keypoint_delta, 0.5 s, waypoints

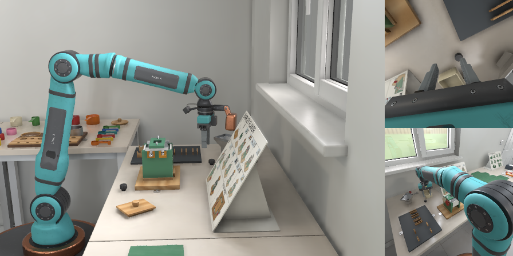R 44 497 1748, -1 100 -2, 22 2 97, 48. Camera 586, 0 24 97, 100 2 0

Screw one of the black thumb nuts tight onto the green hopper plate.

R523543520520502497487499509
